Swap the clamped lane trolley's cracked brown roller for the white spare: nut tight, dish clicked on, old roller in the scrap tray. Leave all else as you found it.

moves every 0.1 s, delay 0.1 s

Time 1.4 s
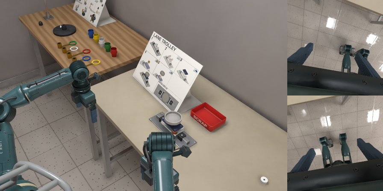C540 R513696367500600501564500423110e510655293 L443705463501600500564500423110e378668427

hold
B502501500
B507505501
B515509501
B524514502
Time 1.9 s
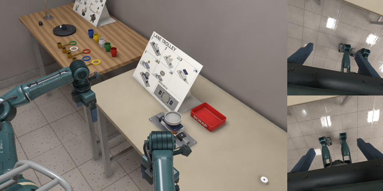C540 R513695369500600501564501423110e511655295 L443705464501600500564500423110e379668428

B531519502
B538524503
B544527503
B549530504
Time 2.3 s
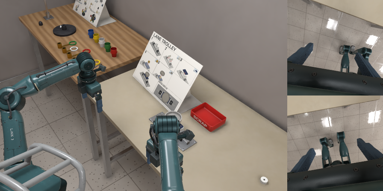C540 R517696383500600501564501424110e515655309 L446705477501600500565500424110e382668442

B553532504
B556535504
B559537505
B561538505
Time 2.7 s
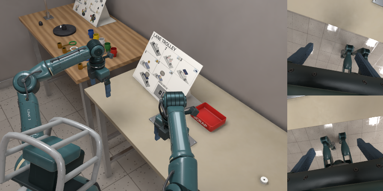C540 R526696412500600501565501424110e523655334 L454705506501600500566500425110e389668465

B562538505
B561538504
B560537505
B557535505
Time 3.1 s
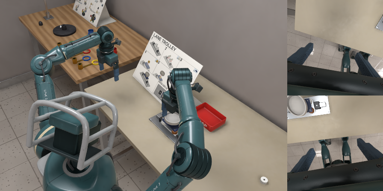C540 R534696443500600501566500425110e533655365 L460706535500600500567500426110e396668494

B554533504
B550530503
B544527503
B538524503
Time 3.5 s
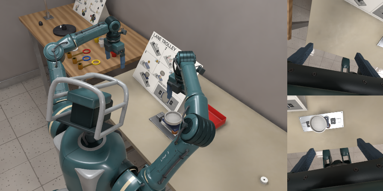C540 R541696469500600501567500426110e541655392 L466706561501600500568500426110e403668519

B532520503
B525515502
B517510501
B509506501
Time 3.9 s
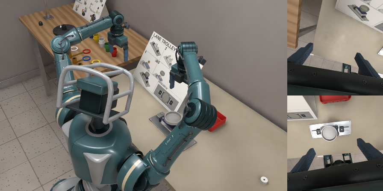C540 R544696483500600501568500427110e545655408 L469706574500600500568500427110e406668535

hold
hold
hold
hold
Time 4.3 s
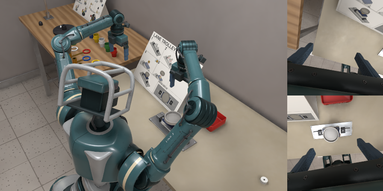C540 R544696485500600501568500427110e546655411 L469705576501600500568500427110e407668537

hold
hold
L499500500
L496500501
L491499501500499499500
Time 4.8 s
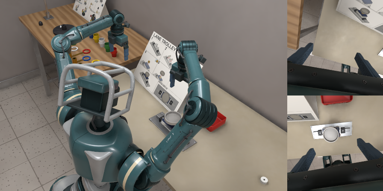C540 R544696485500600501568500427110e546655411 L469705576501600500568500427110e407668537

L487499501500498499500
L483499502500498499500e486502496
L479500502499498499500e483502495
L476501501499498498500e479505495
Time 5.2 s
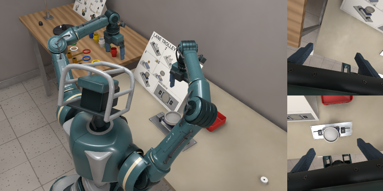C540 R544696485500600501568500427110e546655411 L463705577502600500570499429110e402669537

L473503501498497497500e476508495
L472505500498497497500e475510494
L471507498497498497500e473513494
L471510496497499496500e473516495
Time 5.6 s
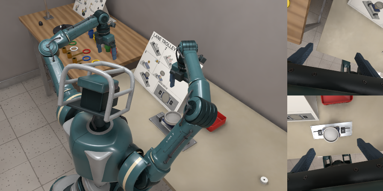C540 R544696485500600501568500427110e546655411 L453706578506600498572495431110e392672534

L472514495496500496500e472520495
L475517493495501495500e474523496
L479520491494502494500e475526497
L485522489494503494500e478529499
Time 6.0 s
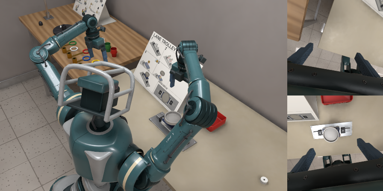C540 R544696485500600501568501427110e546655411 L440713575514599492572484432110e381681532

L491524487494505494500e481532501
L497526485494508494500e485535503
L503525483494510493500e490535505
L510524481495512493500e494537507
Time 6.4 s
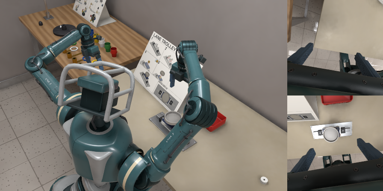C540 R544696485500600501568500427110e546654411 L437723569522596482563472428110e372694533

L516522479496514493500e500535510
L521520476496516494500e505535513
L525517475497517494500e511531516
L528513474499519494500e516529517
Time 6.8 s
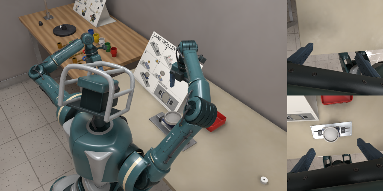C540 R544696485500600501568500427110e546655411 L444732560526592471544462418110e372709537

Re500500499 L530509473501520495500e521525518
L531506471502521496500e525521520
L531502469504523496500e528514520
L529500470505523497500e530508519
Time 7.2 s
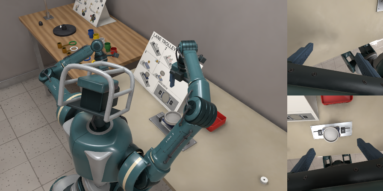C540 R544696485500600501568500427110e546655411 L455736550524591465519461410110e380720544

L525498471507522498500e530503517
L523497471508521498500e529498515
L520496473509520499500e530494514
L516496475509519500500e529490512
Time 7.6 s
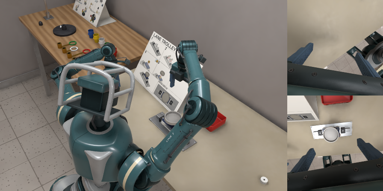C540 R544696485500600501568500427110e546654411 L467735536514594469484471406110e393722551

Re500501500 L513496477510518501500e527489510
L510496479510516501500e526487507
L508497482510515501500e523487506
L506497485510514501500e520485504
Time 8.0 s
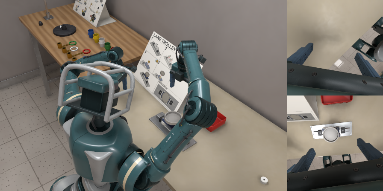C540 R544696485500600501568500427110e546655411 L472734527507598479463483409110e405717556

L505498487509512502500e518484503
L503498489508510502500e515486502
L502498491507508501500e512488501
L501499493506506501500e509489500
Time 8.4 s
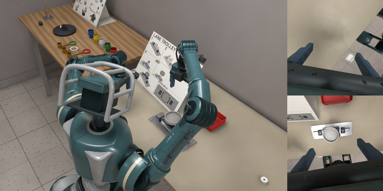C540 R544696485500600501568500427110e546655411 L474733521502600493446495416110e413711557

L501499495505505501500e508491500
L501499497504504501500e506493500
hold
L500500499
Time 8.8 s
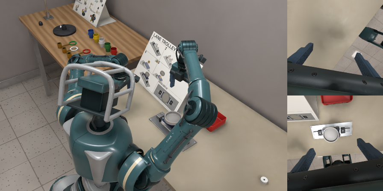C540 R544696485500600501568500427110e546654411 L475732519500600500441500419110e416707557

hold
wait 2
R508507488500506500460 L515500492500503500490e516489499
R516515476500512500460 L530499484500505500500e530478498
R521520467500516500460e520510467 L541497478500506500500e539469494
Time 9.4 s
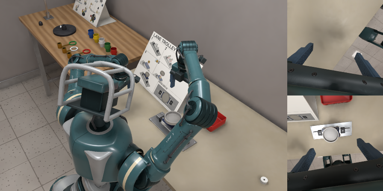C540 R545697484500600501566500425105e547655409 L476733518500600500440500420106e419705557

R521520466500517500460e522515466 L544497478500506500500e543470490
R522521466500518500460e523520467 L546498477500506500500e548478488
R522521466500518500466 L547498476500506500500
R522521466499517501500e518521467 L547497476500507499500
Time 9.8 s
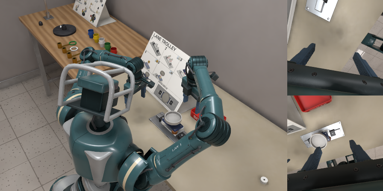C540 R553704472501600501549501413074e555660395 L492732510499600500434500425100e437694553

R521520466499517500500e517523468 L546497477500507499500
R522521466499517500500e514524467 L546498476500507500500
R522521466499517500500e513528468 L546498476500506500500
R522520466500517500500 L546497476499506499500
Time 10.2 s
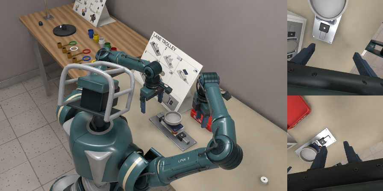C540 R564714455500600500522500402044e562670381 L514730499499600500426500433100e458691545

R521520467500517500500 L546497477499506499500
R519518470500516500500e506528473 L540498479500506499500
R516516475499513500500e506526479 L532498483500505499500
R510509485499508500500 L519499491500503499500
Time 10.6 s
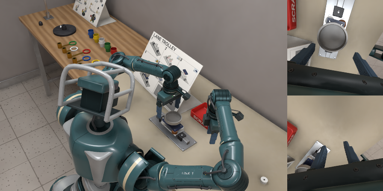C540 R572723441500600501497501400044e565682368 L532729489499600500420499440100e474690533

R503503494
hold
hold
R501500500500523500500 L500510500
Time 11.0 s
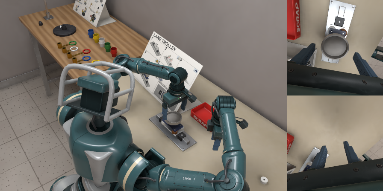C540 R575725437500600500490500401044e566686365 L537729487500600500419500442100e478690530

R500500501500546500500 L499520501
R500500501500556499500 L499524502
R500500500499557499500 L499521502500500500470e498507505
R500500500500558500500e501502501 L499513500
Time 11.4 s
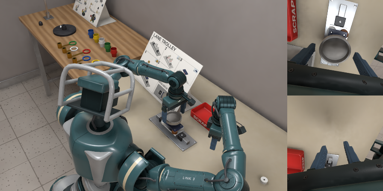C540 R575725438500600500450500413044e566685365 L537734487500600500419500442100e478693532

R500500500500558500500
R500500500500558500500 L500500500
R500499500500558499500e500500499
R500499500500557499500
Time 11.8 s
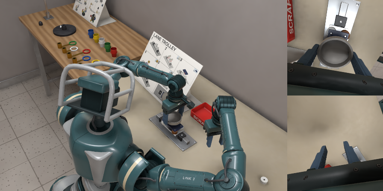C540 R575725438500600500401500489044e566685365 L537739488500600500419500442081e478694532

R500500500499554500500
R499500500500535500500
R500500500500513500500 L499498500
L500491500
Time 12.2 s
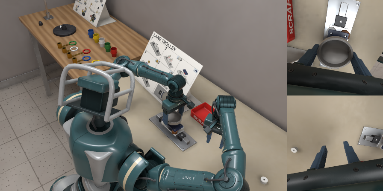C540 R575725438500600500417500556044e565685365 L537739488500600500419500442081e478694532

R500500500 L500483500
L500479500
L499483500
L500489500
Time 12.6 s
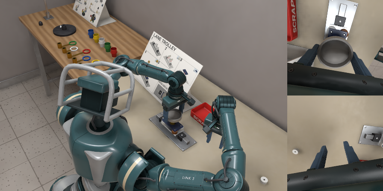C540 R575725437500600500418500558044e565685365 L537734488500600500419500442081e477692531

hold
hold
hold
R490502512500506500500 L489502515500496500500
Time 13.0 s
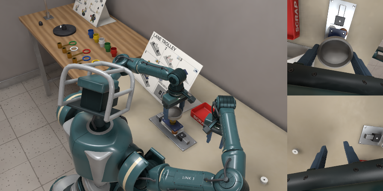C540 R575725438500600500418500557044e565685365 L537731488500600500419500442081e477690531

R480504525500513500500 L478504530500492500500
R474504534499516499500 L471506541500489500500
R473505536500517500500 L469506542500489500500e461504530
R473505535500518500500 L468506543500488500500e457504528
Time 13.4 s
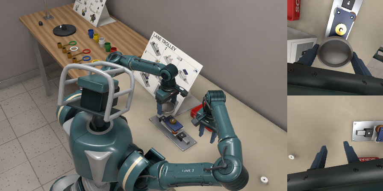C540 R567726448500600499429501571044e566679372 L528733500500600500426500433081e469692539

R472505536500518500500 L467506544500488500500e456506525
R472505536500518500500 L467506544500488501500e458509521
R473505536501518500500 L468506543500488501500e457509518
R473505536501517500500 L468506543500488500500e456509515
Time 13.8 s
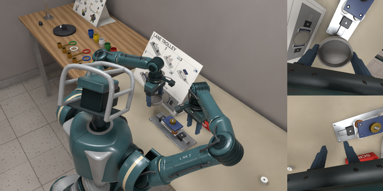C540 R555729463500600499450501587044e564670387 L514735518500600500439500421081e450695550

R473505535500517500500 L468506543500488500500
R473505536500518500500 L468506544500488500500
R473505535501517500500 L468508543501489501500
R476505532501515500500 L471515539501490501500
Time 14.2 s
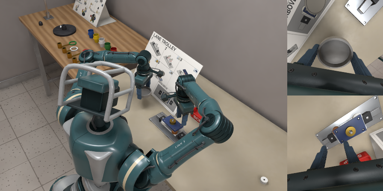C540 R545730477500600499471501596044e559664404 L502738534501600499452500412081e432700556

R480504527500513500500 L476525532500491500500
R488502516500508500500 L486534519500494500500e480513501
L494538508
L500530501
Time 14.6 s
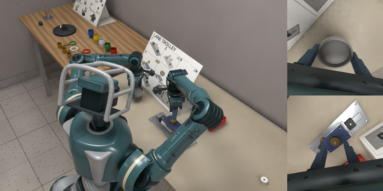C540 R536732488500600499489501599044e553662416 L492750548500600500464500407081e419706557

L501520499500501500513
L500510500
hold
L500500500
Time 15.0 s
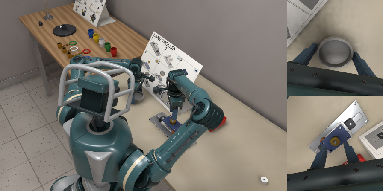C540 R537732488500600500489500599044e553662416 L492757548500600500463500407094e418709557

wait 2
R501512500e500500503
R501524500
R501529499
R501525500
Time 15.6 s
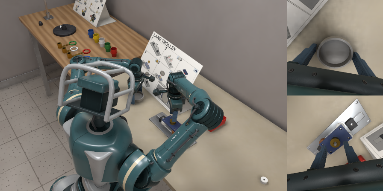C540 R537735488500600500489500599044e554662417 L492757548500600500463500407094e418709557

R501515500
R500505500
hold
R500499500500500500474
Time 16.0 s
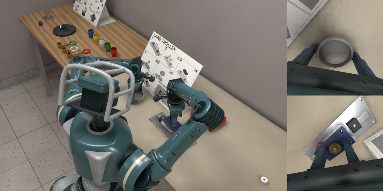C540 R537744488500600500488500599044e555664419 L492757548500600500463500407094e418709557

hold
R500500500
hold
hold
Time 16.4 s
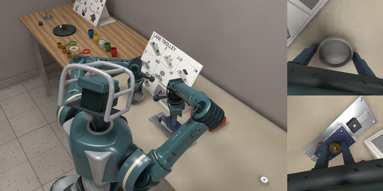C540 R537743488500600500488500599030e555664419 L492757548500600500463500407094e418709557

hold
R500500500500497500500 L500498500
R500500500500479500500 L500488500
R500500500500458500500 L500477500
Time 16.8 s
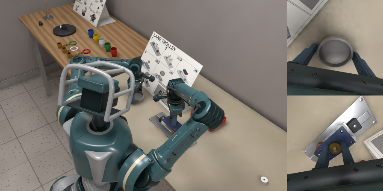C540 R537743488500600500485500599029e555664419 L492756548500600500463500407094e418709557

R500500500500447500500 L500468500
R500500500500446501500e513514500 L500464500
R500500500500446501500 L500468500
R500500500500446501500 L500476500
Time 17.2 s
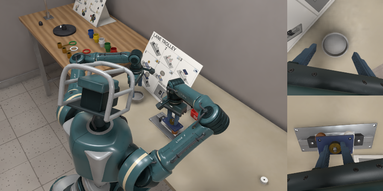C540 R537743488500600500422500563029e560670419 L492743548500600500463500407094e419705557

R500500500500446501500 L500487500
R500500500500446501500e509514501 L500495500
R500500500500446501500
R500500500500447501500
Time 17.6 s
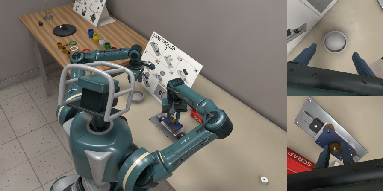C540 R537743488501600500401501490029e565676419 L492738548500600500463500407094e420702557

R499500500500446501500e507513502
R499500500499446501500
R499500500499446501500
R499500500499447502500e506512502
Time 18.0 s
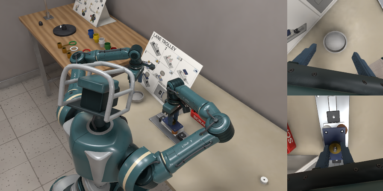C540 R537743488501600500436501423029e568682420 L492738548500600500463500407094e420703557

R499500500499446502500
R499501500499446501500
R499501500499446501500e504512503
R499501500499446501500
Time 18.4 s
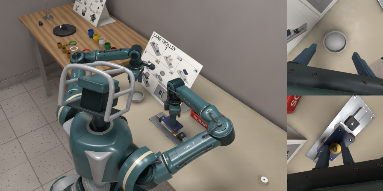C540 R537743488501600501508501400029e570687420 L492738548500600500463500407094e420702557

R499501500499446501500
R499501500499446501500e503510504
R499501500499446501500
R499501500499446500500
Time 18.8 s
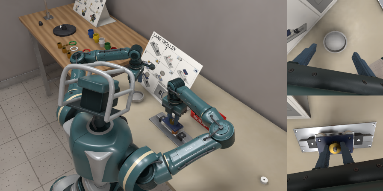C540 R537743488500600500576500435029e572691421 L492738548500600500463500407094e420703557

R499501500499447501500e502509503
R499501500499450501510
R499501500500468500500
R500500500500487500500
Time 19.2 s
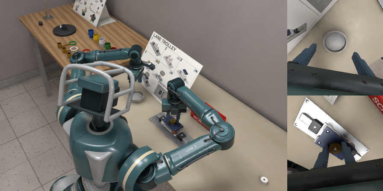C540 R537743488500600500600500495034e573695422 L492738548500600500463500407094e420703557

hold
R500500500500504500500
R500500500500524500500
R500500500500545500500e498491498
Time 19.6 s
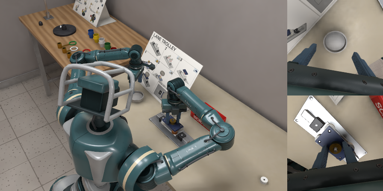C540 R537744488500600500600500501039e573696423 L492738548500600500463500407094e420703557

R500500500500556500500
R500500500500557499500
R500500500500558499500e496488497
R500500500500558499500
